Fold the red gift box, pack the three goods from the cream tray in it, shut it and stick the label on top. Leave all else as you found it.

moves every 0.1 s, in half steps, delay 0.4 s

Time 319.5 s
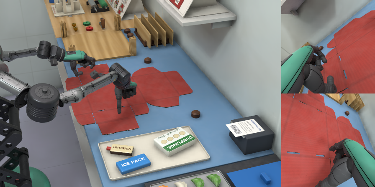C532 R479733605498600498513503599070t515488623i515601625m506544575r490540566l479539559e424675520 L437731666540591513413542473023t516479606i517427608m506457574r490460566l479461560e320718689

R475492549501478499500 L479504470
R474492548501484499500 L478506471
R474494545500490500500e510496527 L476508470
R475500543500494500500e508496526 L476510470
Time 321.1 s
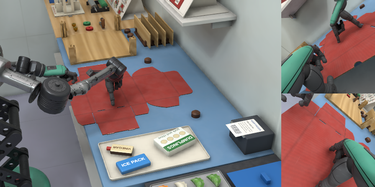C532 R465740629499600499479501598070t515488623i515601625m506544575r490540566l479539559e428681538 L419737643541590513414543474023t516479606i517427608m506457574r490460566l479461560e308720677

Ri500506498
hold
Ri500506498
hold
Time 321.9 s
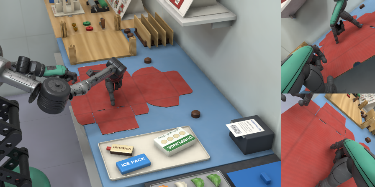C532 R465740629499600499479501598074t515488623i515609622m506544575r490540566l479539559e428681538 L419737643541590513413543474023t516479606i517427608m506457574r490460566l479461560e308720677

R500524497
R501530496t501503501i501495502
R500534494t501504501
R500538494t500505501i500494502
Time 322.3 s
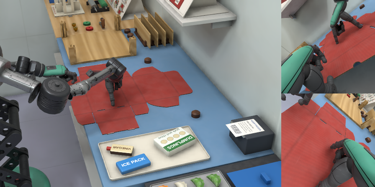C532 R465741630500600499479501598075t515486622i515609622m506544575r490540566l479539559e428681539 L419737643541590513414543474023t516479606i517427608m506457574r490460566l479461560e308720677

R500540494t500506501 L504502501500500500500
R500542494t500507501i500493502
Rt500508502i500493503
Rt500509503i500492503
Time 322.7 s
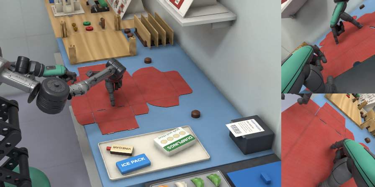C532 R465741630500600500479500598076t515485622i515608623m506544575r490540566l479539559e427682539 L419737643541590513414543474023t516479606i517427608m506457574r490460566l479461560e308720677

Ri500491503
Ri500491503
R499544493t500509502
Rt499509502i500491503
Rt499509502 L504518501500500497500
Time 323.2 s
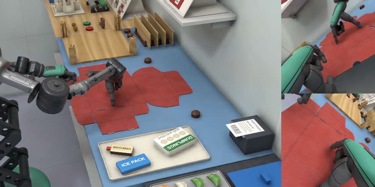C532 R465741630500600500479500598077t516484621i515608623m506544575r490540566l479539559e427682539 L419737643541590513414543474023t516479606i517427608m506457574r490460566l479461560e307720677

Ri500490503 L504538501502500493500
L511544503503500492500e494496508
Ri500489503 L520536506502500493500
L531522509501500496500
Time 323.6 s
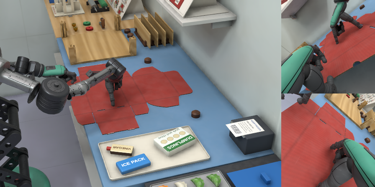C532 R465741630500600500479500598076t515484622i515608623m506544575r490540566l479539559e427682539 L419737643542590513414544474023t516479606i517427608m506457574r490460566l479461560e308720677

Ri500488504 L538508513
L532498513
Ri501487504 L521490513
Rt499508502 L513482510499500504500t500499500
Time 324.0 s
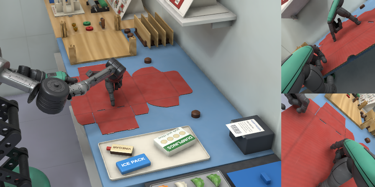C532 R465741630500600500479500598077t515484622i515608623m506544575r490540566l479539559e427682539 L421745643547587515417549475023t516479606i517427608m506457574r490460566l479461560e306719678

Ri500487504 L510474507497500508500
L514468506496500513500
Rt498509502 L518464507496500515500
Ri501487504 L528460509495500518500
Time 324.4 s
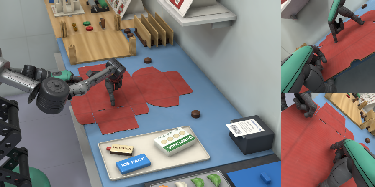C532 R465741630500600500479500598077t515484621i515607623m506544575r490540566l479539559e427682539 L426744646547587515417549475023t517480606i517427608m506457574r490460566l479461560e310720678

L537458512495500518500t499497498
Ri501487504 L545462515496500513500
L553468518t499496498e562504501
R500544492 L558478519t499496498
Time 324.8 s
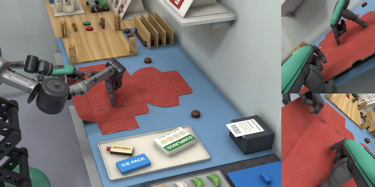C532 R465741630500600500479500598076t515484621i515606623m506544575r490540566l479539559e427682539 L427737647538591512413540473024t517481608i517427608m506457574r490460566l479461560e315721678

Ri502486504 L561488519
L558500519
L553508518t499495498
L546516516
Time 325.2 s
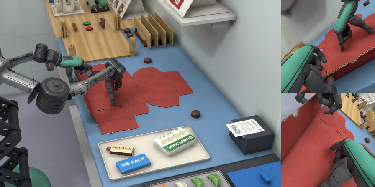C532 R465741630500600500479500598076t515484621i514606623m506544575r490540566l479539559e427682539 L436730649532594510410534472024t517481607i517427608m506457574r490460566l479461560e327723676

L538518513
Ri503485505 L527516510t500496499
hold
Ri503484505 L500500497500508500500t501497500
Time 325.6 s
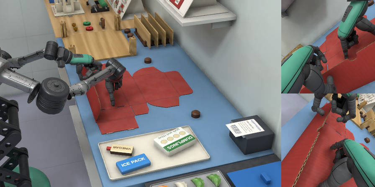C532 R465741630500600500480500598076t515484621i514607623m506544575r490540566l479539559e427682539 L446730653532594510410534472023t516479606i517427608m506457574r490460566l479461560e336723676

L487490493500516500500
Rt497509502 L476486487500524500500t501498501
Ri502485504 L469486483499532501500t501499501
L464490480500538503500
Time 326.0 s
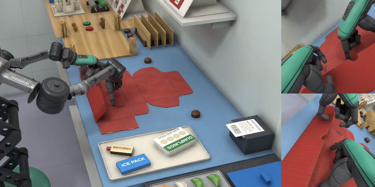C532 R465741630500600500480500598076t515484621i515606623m506544575r490540566l479539559e427682539 L449731654532594510410534473021t516478605i517427608m506457574r490460566l479461560e339723676

L461494482500538503500t501502501i500498500
L450498509500538503500t500507503i499493502
L441498537499538504500t499508504i499493503
Rt496509501 L451504542499532504500t498509503
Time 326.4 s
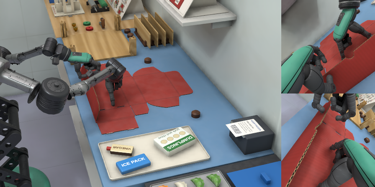C532 R465741630500600501480499598076t515484621i515606624m506544575r490540566l479539559e427682539 L443727650534594503406534491020t516477606i517427608m506457574r490460566l479461560e334721682

L468510533499526504500t499505501
Rt496509502 L478514529500524506500t500502500
L483516531501522504500t500500499e478434558
Ri502483505 L487524532500518503500
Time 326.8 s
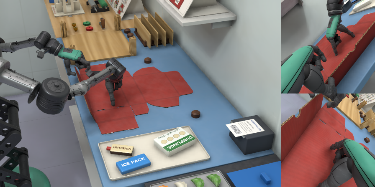C532 R465741630500600501480499598076t515484621i515606623m506544575r490540566l479539559e427682539 L431726653532595495407533517030t516484609i516421610m506457574r490460566l479461560e324713698

L492530535500514503500
L498524524
L504510510499502501500
hold
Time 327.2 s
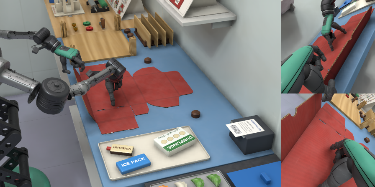C532 R465741630500600501480499598076t515484621i515606624m506544575r490540566l479539559e427682539 L425728660529595490411531533034t516487609i515420611m506457574r490460566l479461560e316700712

hold
hold
hold
L506504500
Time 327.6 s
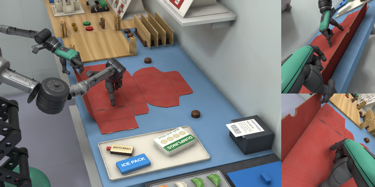C532 R465741630500600501480499598076t515483621i515605624m506544575r490540566l479539559e427682539 L424732664528595488412530537034t515487609i515420611m506457574r490460566l479461560e314693716

Rt496509502i502485504 L508506500
L510506502
hold
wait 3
L511500506501510501500
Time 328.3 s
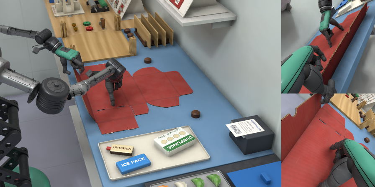C532 R465741630500600501480499598076t515484621i515606624m506544575r490540566l479539559e427682539 L424732664528595488412530537034t515487609i515420611m506457574r490460566l479461560e315693716

L517498512501518501500
L521496516499520501500
L521496516499520501500
L527492513500526500500
Ri502483504 L531490509500534500500
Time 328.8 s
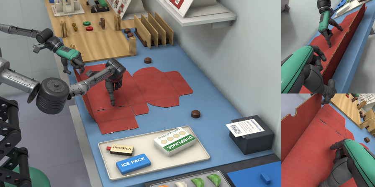C532 R465741630500600501480500598076t515485622i515606623m506544575r490540566l479539559e427682539 L425732664527595487414530541034t515487609i515420611m506457574r490460566l479461560e316692717

Ri502483505 L535488502499536501500
Rt496508501 L537488495499538501500
L536488488499538501500t500499500
L534488484500538500500
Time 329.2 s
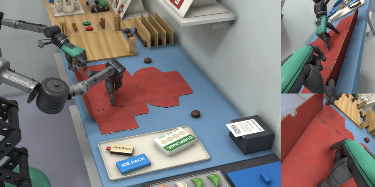C532 R465741630500600501480500598075t515485622i515606623m506544575r490540566l479539559e427682539 L429730667524595483423530556034t516487609i515420611m506457574r490460566l479461560e322687721

Rt493509501 L531490478500536500500
Rt494509501 L527492474499536501500
Rt493509501 L523496469499536501500t499499500
Rt495509502 L519498465500534500500
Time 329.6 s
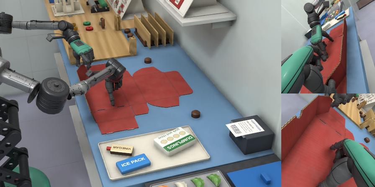C532 R465741630500600501480500598076t515484621i515606624m506544575r490540566l479539559e427682539 L435727665518595476442530575034t516488609i515420611m506457574r490460566l479461560e333692718

Rt496509502 L511498456501522501500
Rt497509502 L502498448
L491506445
Rt497509502 L484512446t499499499
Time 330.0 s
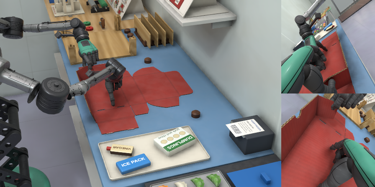C532 R465741630500600500480500598076t514484621i515606624m506544575r490540566l479539559e427682539 L439725658511595471464531588034t516487610i515420611m506457574r490460566l479461560e347696713

L478518454
Rt498509501 L478522463
L479524473
L482522481
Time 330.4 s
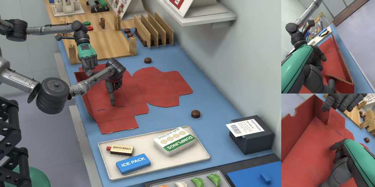C532 R465741630500600501480499598076t515484621i515605624m506544575r490540566l479539559e427682539 L438725647509595471470530591034t515487610i515420611m506457574r490460566l479461560e352698710

L487518490t501500500
hold
Rt497510502 L517494506
Rt498510503 L534478515
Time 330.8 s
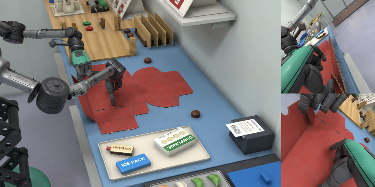C532 R465741630500600501480500598076t515484621i515606624m506544575r490540566l479539559e427682539 L432729639509595471470530590033t514486609i515420611m506457574r490460566l479461560e349700709

L535458519t501500501
Rt498511503 L528444523500500500500t502497498i501502497
Rt498512503 L530450549503496497500t502495498i501505497
L536470577506494497500
